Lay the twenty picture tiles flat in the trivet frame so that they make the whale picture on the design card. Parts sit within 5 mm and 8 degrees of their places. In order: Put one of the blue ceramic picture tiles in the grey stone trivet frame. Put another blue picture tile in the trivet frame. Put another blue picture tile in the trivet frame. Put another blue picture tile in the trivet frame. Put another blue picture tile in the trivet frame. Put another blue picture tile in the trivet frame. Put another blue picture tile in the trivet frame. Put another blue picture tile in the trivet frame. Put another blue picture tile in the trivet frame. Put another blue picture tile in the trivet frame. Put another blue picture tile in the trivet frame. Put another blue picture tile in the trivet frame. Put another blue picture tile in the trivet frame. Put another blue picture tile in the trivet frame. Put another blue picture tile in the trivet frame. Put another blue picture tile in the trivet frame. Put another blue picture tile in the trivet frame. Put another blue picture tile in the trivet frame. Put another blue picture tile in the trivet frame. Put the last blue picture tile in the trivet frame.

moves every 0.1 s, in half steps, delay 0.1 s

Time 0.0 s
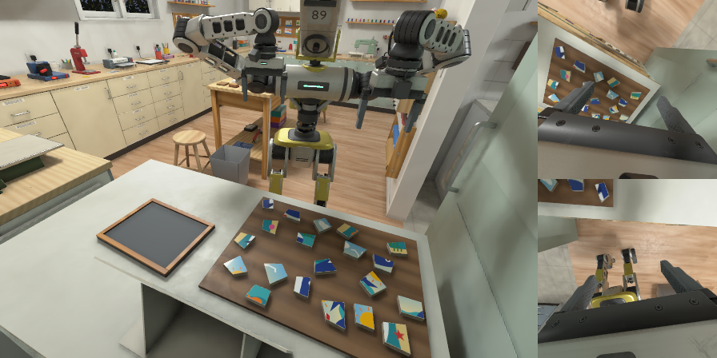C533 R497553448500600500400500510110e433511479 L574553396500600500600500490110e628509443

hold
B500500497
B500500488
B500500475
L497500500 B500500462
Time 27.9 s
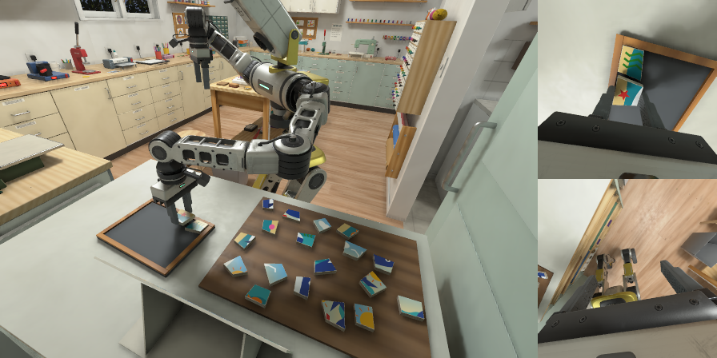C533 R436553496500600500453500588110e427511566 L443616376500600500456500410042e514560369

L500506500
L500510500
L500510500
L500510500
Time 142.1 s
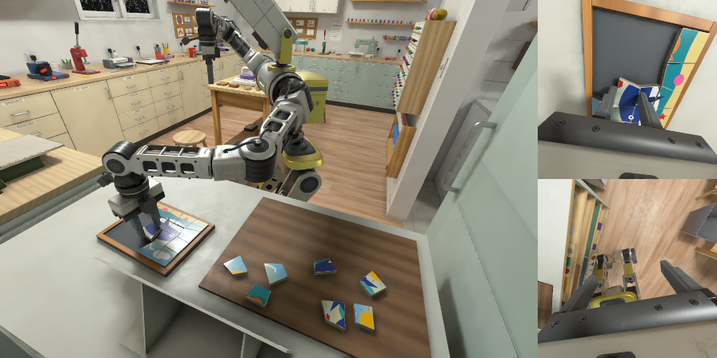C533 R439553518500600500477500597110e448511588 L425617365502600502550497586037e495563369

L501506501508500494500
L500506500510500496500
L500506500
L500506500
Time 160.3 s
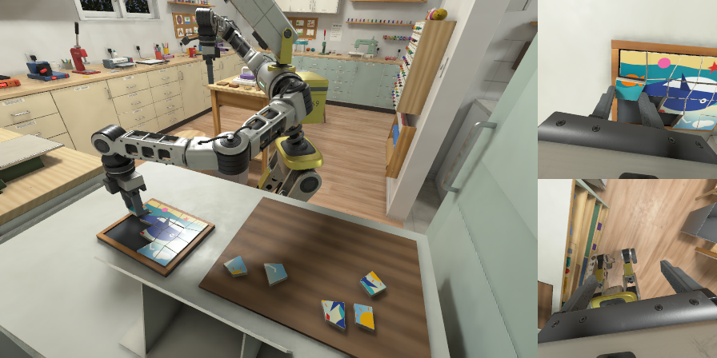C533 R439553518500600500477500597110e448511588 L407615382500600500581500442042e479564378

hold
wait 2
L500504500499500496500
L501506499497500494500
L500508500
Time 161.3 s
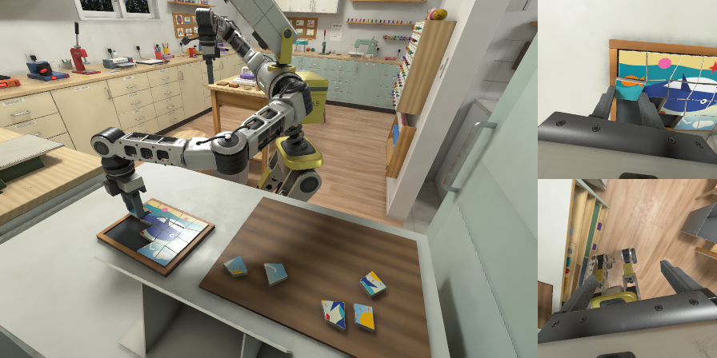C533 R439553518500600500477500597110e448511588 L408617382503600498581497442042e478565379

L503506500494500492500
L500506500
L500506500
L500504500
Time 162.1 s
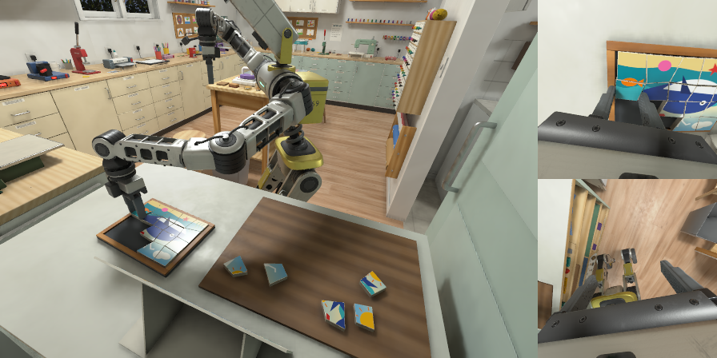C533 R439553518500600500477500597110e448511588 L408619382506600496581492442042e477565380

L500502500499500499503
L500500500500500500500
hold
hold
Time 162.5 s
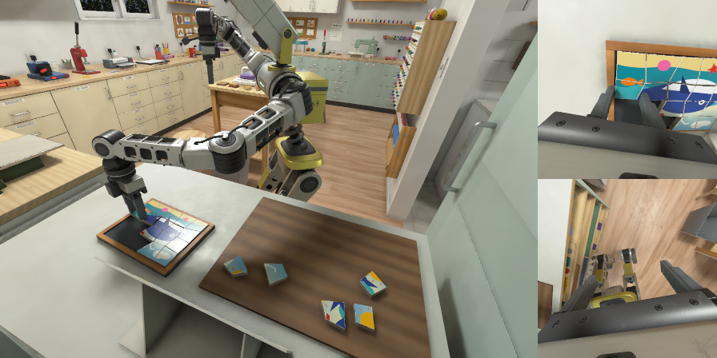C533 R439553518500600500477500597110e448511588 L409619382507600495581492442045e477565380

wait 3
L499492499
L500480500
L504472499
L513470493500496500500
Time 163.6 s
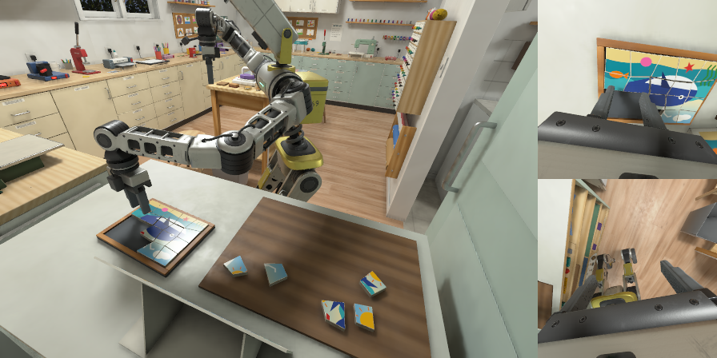C533 R439553518500600500477500597110e448511588 L415612378505600496585494448045e484563374

L609500444504456507500
L612500441503450506500
L612500441501448504500
L612500441501446501500
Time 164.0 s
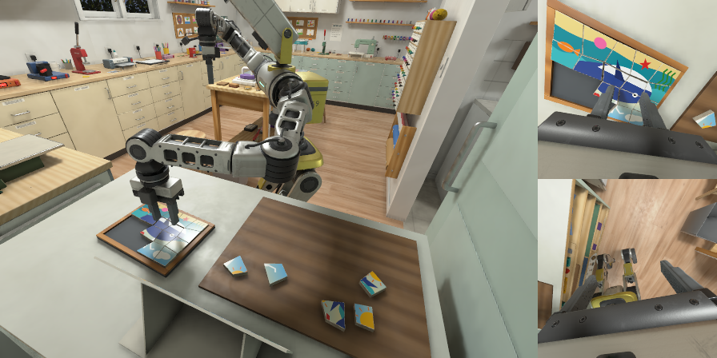C533 R439553518500600500477500597110e448511588 L442611364500600499598500482045e517557363

L613498440501446499500
L613498440501446499500
L615500441500444500500
L615500441499444499500
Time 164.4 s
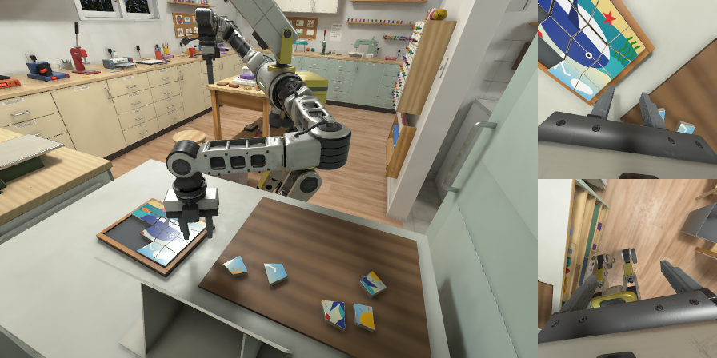C533 R439553518500600500477500597110e448511588 L467611351500600500597500524045e540544365

L613500440500446497500e571452527
L613500440500446500500
L613500440500446500500
L615500441500446500500
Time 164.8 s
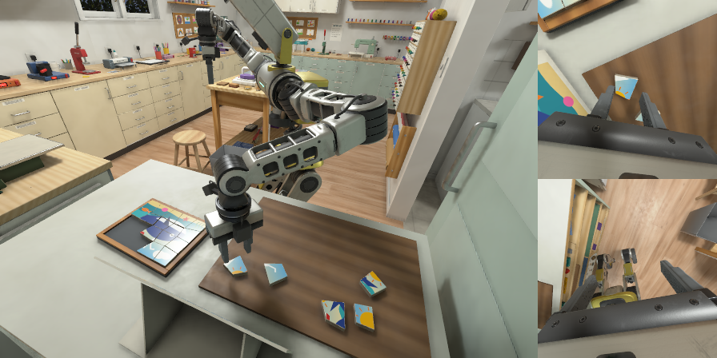C533 R439553518500600500477500597110e448511588 L488611340500600500582500557045e551536370

L615502441500446500500
L613504440500448500500
L612506441500454500500e524498515
L606508444499462499500
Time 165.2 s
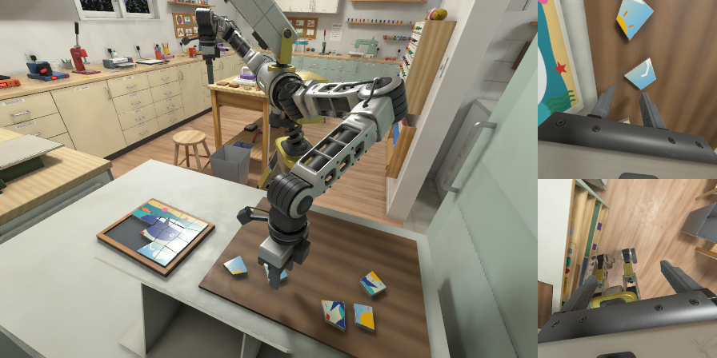C533 R439553518500600500477500597110e448511588 L514611326500600500552500585045e560530375

L588508454500472497500
L567506465501480499500
L541504478500488500500
L521502490
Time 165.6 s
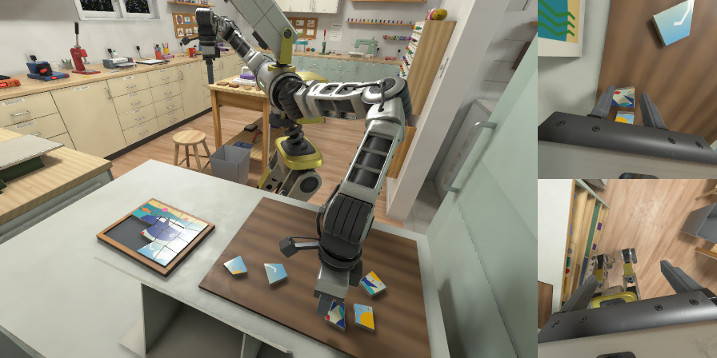C533 R439553518500600500477500597110e448511588 L533613316500600500531500595045e562531376

hold
L501500499
hold
hold
hold
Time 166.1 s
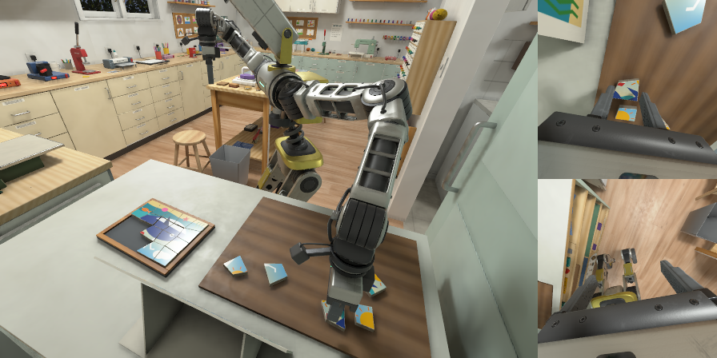C533 R439553518500600500477500597110e448511588 L536613315500600500529500596045e562531376

L499510501500500500510
L499520501
L499526499
L500524500
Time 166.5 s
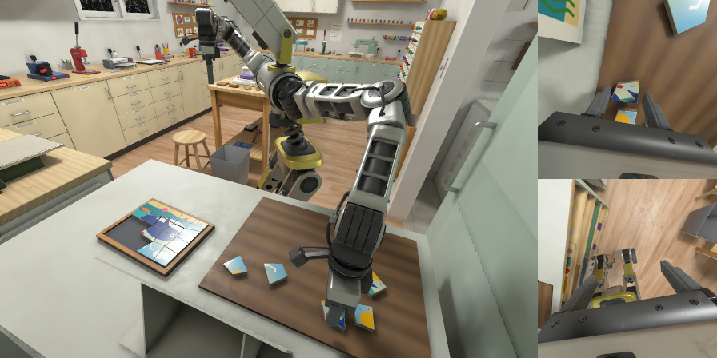C533 R439553518500600500477500597110e448511588 L536617315500600500529500596055e561533376

L500518500
L500512500
hold
L500502500
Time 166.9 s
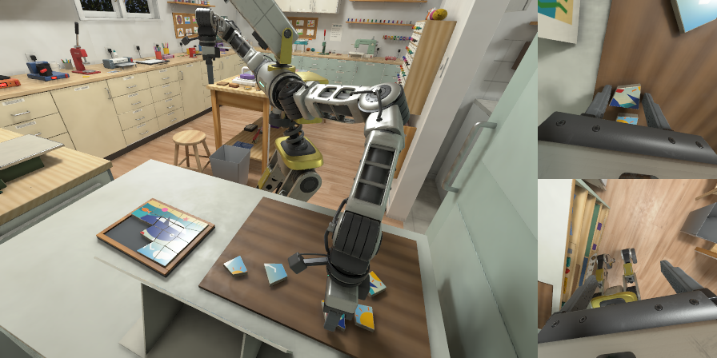C533 R439553518500600500477500597110e448511588 L536620315500600500529500596055e561533375

hold
hold
L500500500500500500485
hold
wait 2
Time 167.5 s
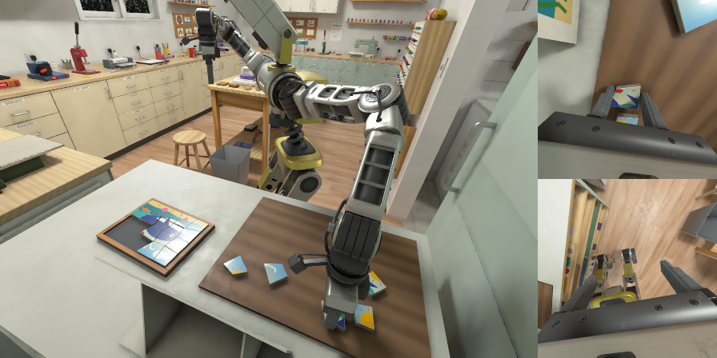C533 R439553518500600500477500597110e448511588 L536620315500600500529500596045e561534375

hold
L500500500500500500494
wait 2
L500490500
L499480501
L494472503500498500500
L486468506
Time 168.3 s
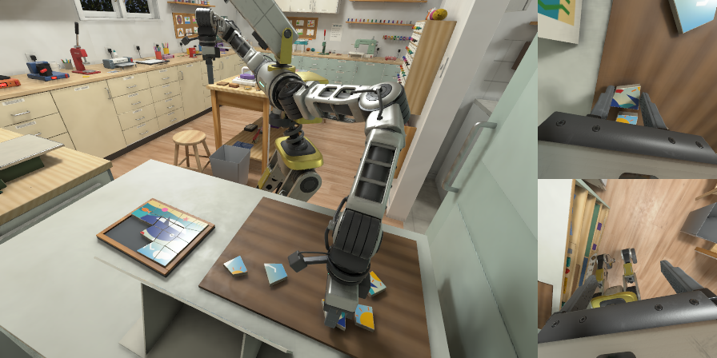C533 R439553518500600500477500597110e448511588 L536617315500600500529500596045e561532376

L464470515500494500500
L438476527500488500500e499492501
L412488537500482500500
L392496546500476500500
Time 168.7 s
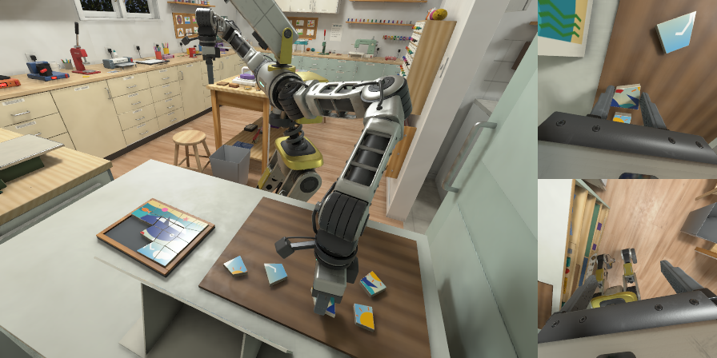C533 R439553518500600500477500597110e448511588 L526611319500600499522500598045e561530376

L382500550500468500500
L381500552500462500500
L381500552501456501500
L379500550501454501500
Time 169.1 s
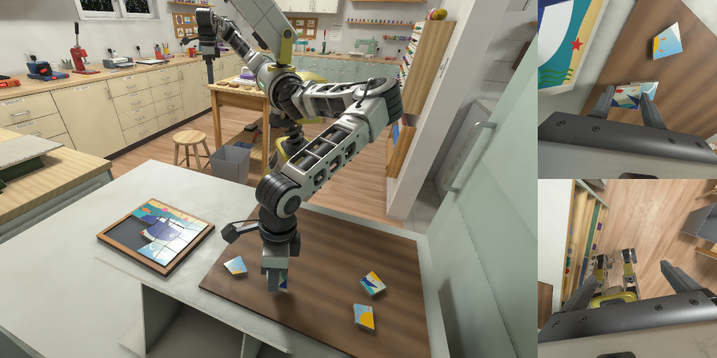C533 R439553518500600500477500597110e448511588 L500611330501600500497501600045e552532371

L379502550500452500500
L379502550500452500500
L381500552500452500500
L379500550500450500500
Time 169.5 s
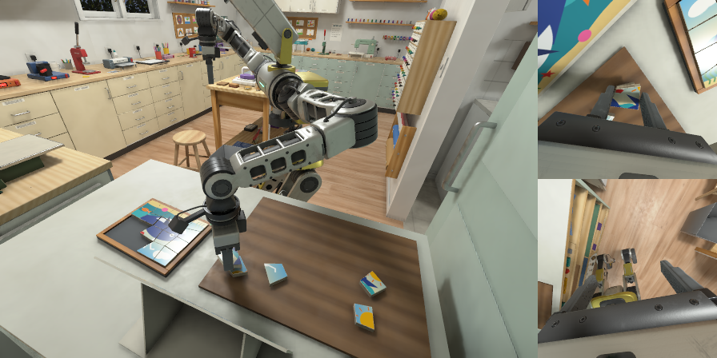C533 R439553518500600500477500597110e448511588 L477611340501600500467500594045e542541366

L379500550499450501500e404574488
L379500550499452501500e394560498
L378502552499456501500e388554509
L379508553500460500500
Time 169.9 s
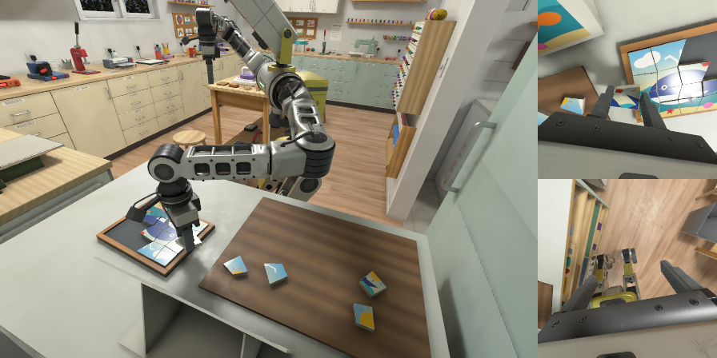C533 R439553518500600500477500597110e448511588 L450611351500600500435500576045e521556363

L381512552500466500500
L386514549500472500500
L405514541499478501500
L427514533499486501500
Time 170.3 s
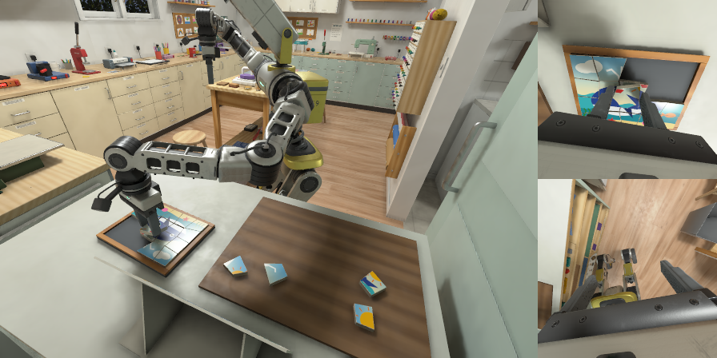C533 R439553518500600500477500597110e448511588 L424613363501600500417501556045e495565370

L455510521
L478504509500498500500
L493500502
L499500501
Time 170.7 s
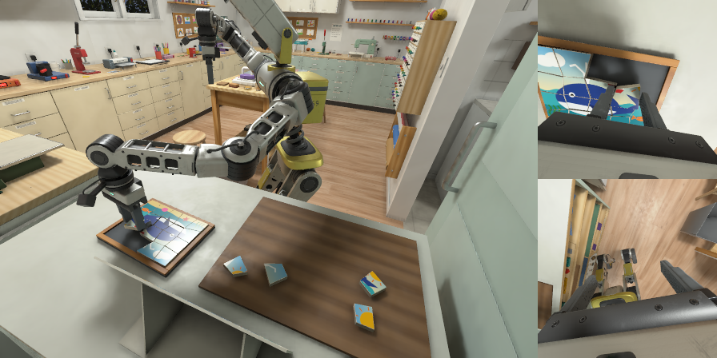C533 R439553518500600500477500597110e448511588 L413615367501600500414501550045e484566376

hold
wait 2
L500502500
L500506500497498497500
L500508500497498494500
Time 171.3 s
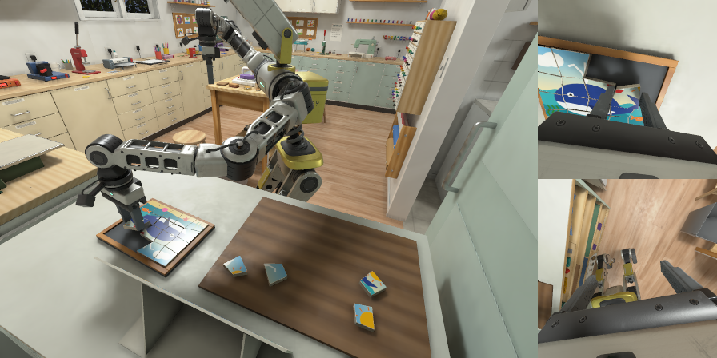C533 R439553518500600500477500597110e448511588 L413616368501600500414501550045e484566376

L500508500
L503508500
L507506501
L507504501499500499500
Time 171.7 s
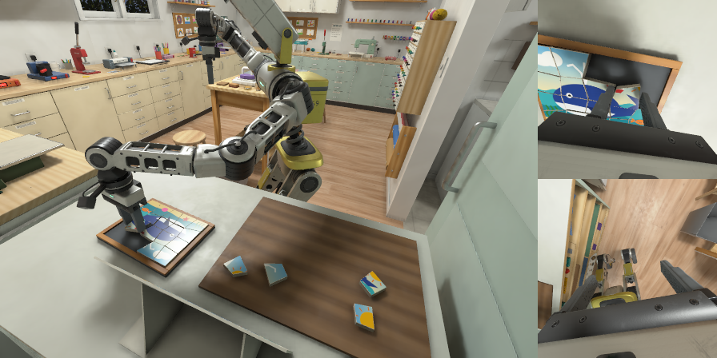C533 R439553518500600500477500597110e448511588 L413618368503600498413504550045e483567377

L503504500497500494500
L500506500496500493500
L499506501
L499506501
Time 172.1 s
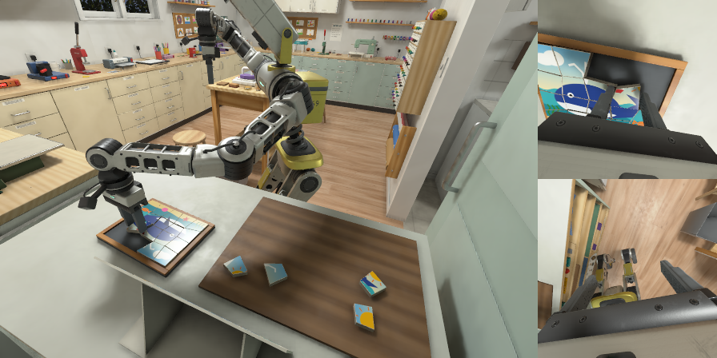C533 R439553518500600500477500597110e448511588 L414619368507600496413508549045e482567377

L500504500
hold
hold
L500502500500500500510
L500502500500500500503
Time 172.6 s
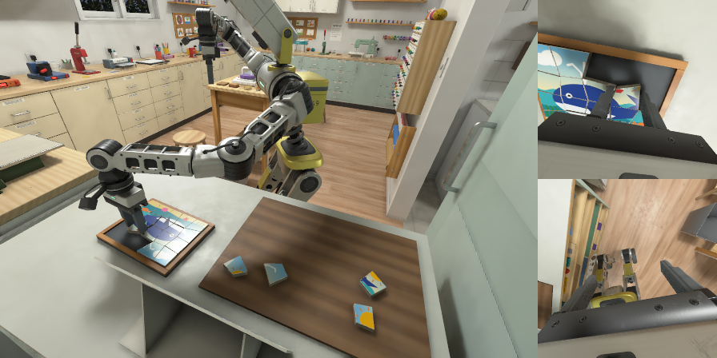C533 R439553518500600500477500597110e448511588 L414619368507600496413508549045e482567377

hold
hold
hold
hold
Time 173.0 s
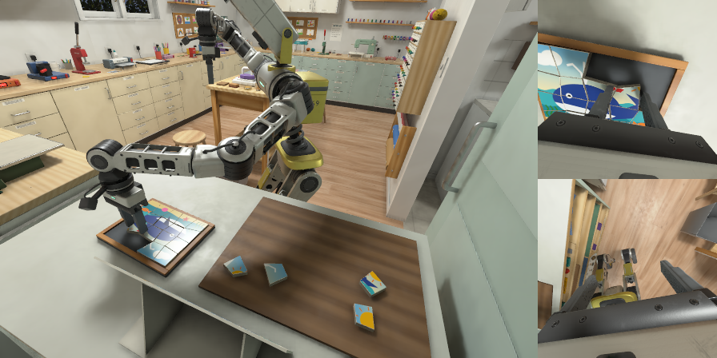C533 R439553518500600500477500597110e448511588 L414619368507600496413508549048e482567377

hold
L500492500
L503482500
L506472497500500500500
L513468496
L534472494501498501500
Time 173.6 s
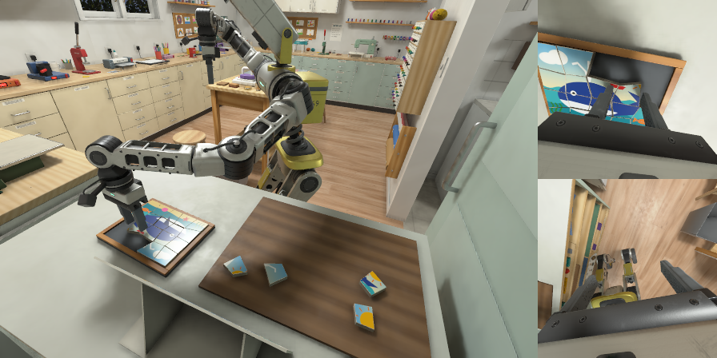C533 R439553518500600500477500597110e448511588 L415616368507600496413508549048e483566377

L558478486501496504500
L587488479503494506500
L606496474504490507500
L615500472504486507500
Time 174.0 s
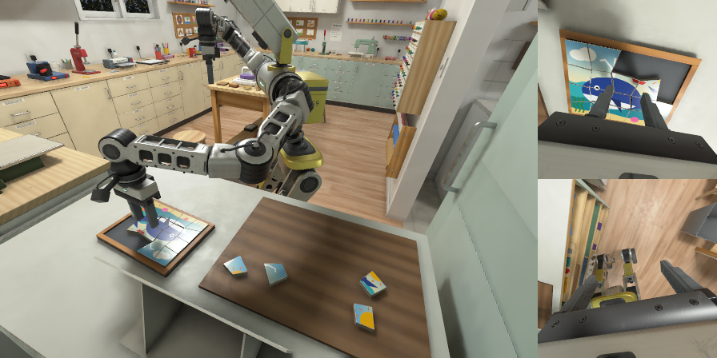C533 R439553518500600500477500597110e448511588 L427611365504600497412505547048e496565369

L620500471504484504500
L623500471503480503500
L623500471501476501500
L623500471500472500500
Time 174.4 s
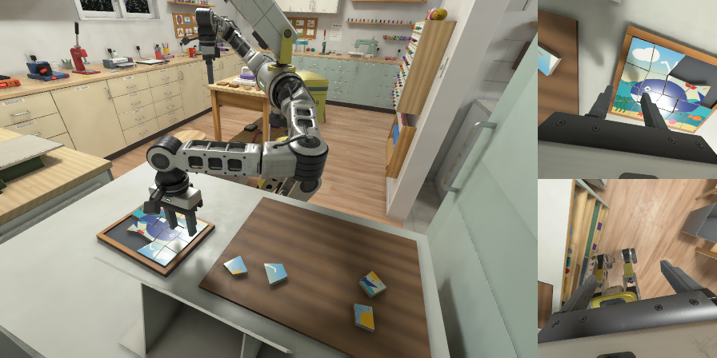C533 R439553518500600500477500597110e448511588 L456611358500600499406500534048e531551363

L621500469501470499500
L621498469501468499500e588416535
L621498469500468500500
L623500471500468500500
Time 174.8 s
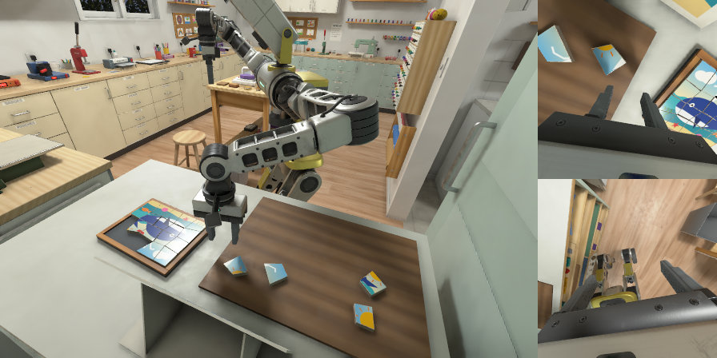C533 R439553518500600500477500597110e448511588 L479611352500600500401500514048e547535368

L624500469501468499500
L622500468501468499500
L622500468500470500500e553472548
L623500471500472500500
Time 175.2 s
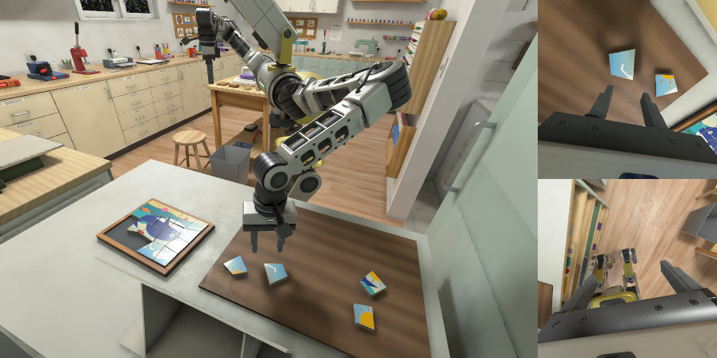C533 R439553518500600500477500597110e448511588 L510611344500600500401500487048e564521381

L620500471500476500500
L621500469500480497500
L621502469500482497500e533502532
L620506471500484500500e533514526
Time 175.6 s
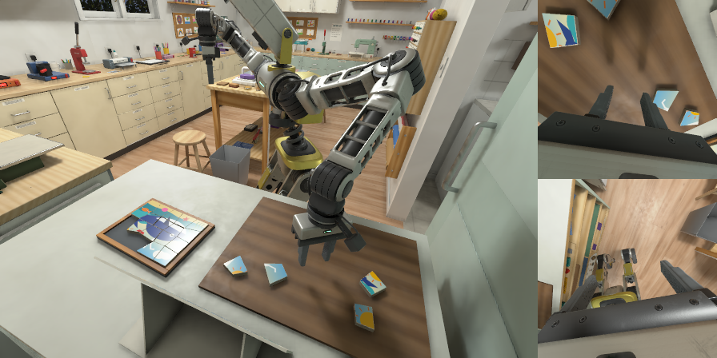C533 R439553518500600500477500597110e448511588 L533611338500600500404500471048e570519388

L613510472500488500500e527518521
L594508477e519518512
L570506482500496497500e513516507
L544504489
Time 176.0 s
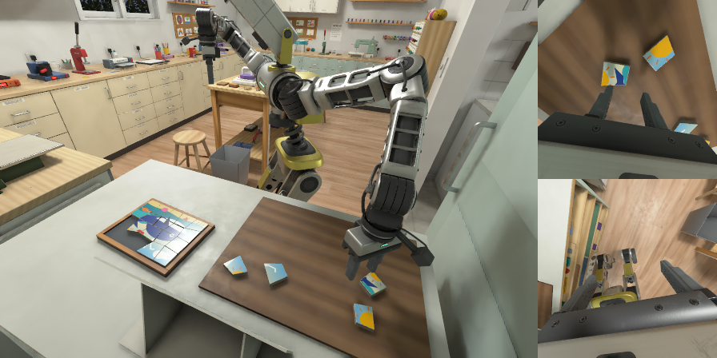C533 R439553518500600500477500597110e448511588 L559613332500600500407500462048e577523393

L521504495500498500500
hold
hold
hold
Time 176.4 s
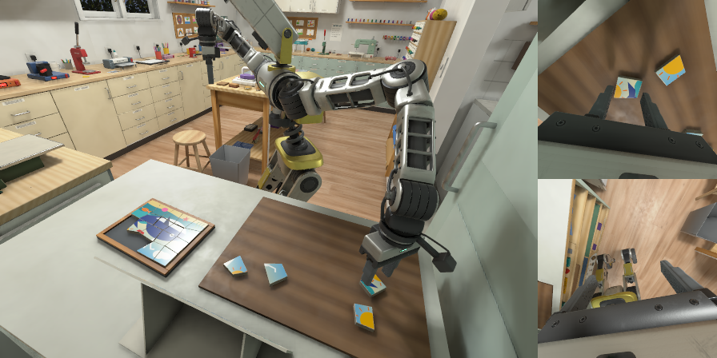C533 R439553518500600500477500597110e448511588 L564614331500600500408500461048e577524393

hold
hold
L499510499500500500506
L499518499
L499522499
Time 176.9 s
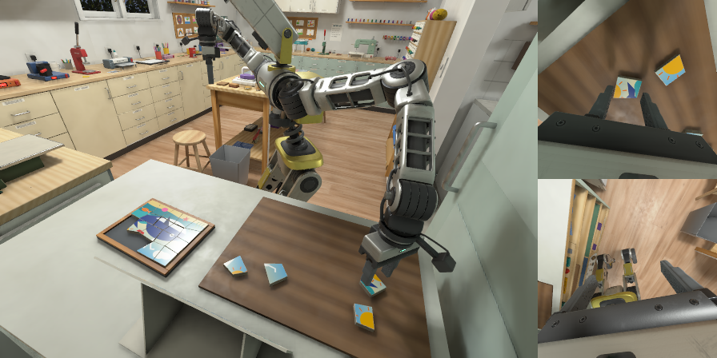C533 R439553518500600500477500597110e448511588 L563614331500600500408500461054e577525393

L500522500
L500518500
L500512500
L500506500
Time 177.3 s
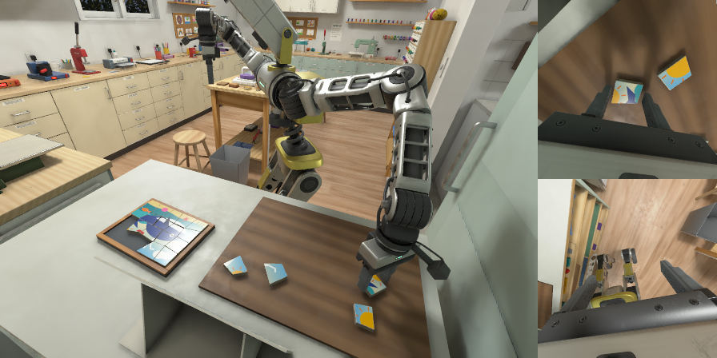C533 R439553518500600500477500597110e448511588 L563619331500600500408500461054e577527391

hold
hold
L500500500500500500485
hold
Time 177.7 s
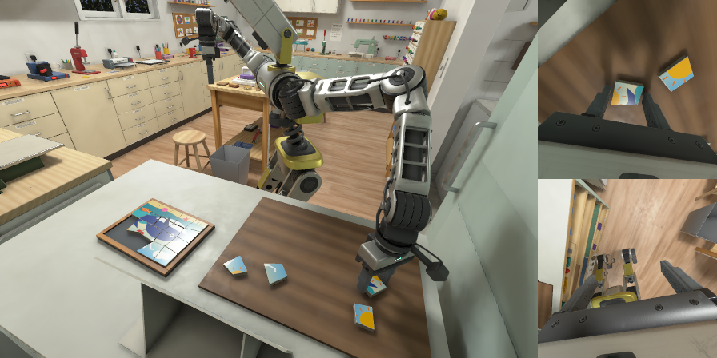C533 R439553518500600500477500597110e448511588 L563620331500600500408500461054e577527391

hold
hold
hold
L500500500500500500493
L500500500500500500504
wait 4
L500490500
L500480500
L496472501500502500500
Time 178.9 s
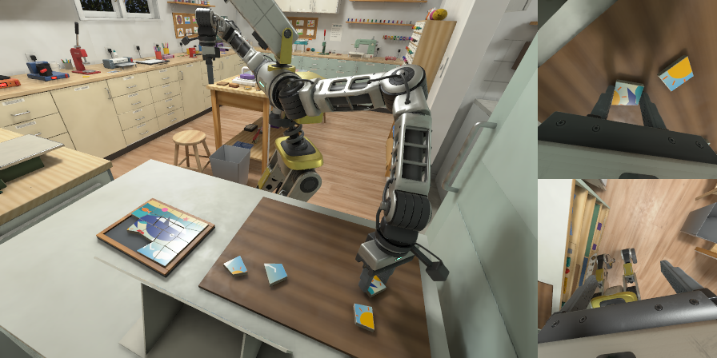C533 R439553518500600500477500597110e448511588 L563618331500600500408500461045e577526391

L487468504500504500500
L466470509500510500500
L442478514500518500500
L416488521500530500500e489486495
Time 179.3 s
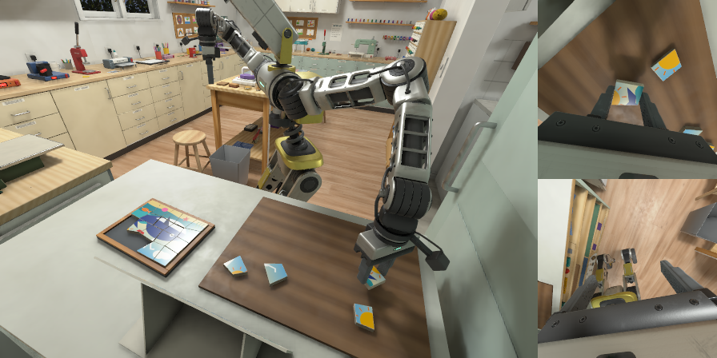C533 R439553518500600500477500597110e448511588 L558612332500600500406500466045e576521393

L396496527500540500500e486494486
L386500532500548500500e480498478
L383500532500554500500e473502471
L380500532501556501500e470510465
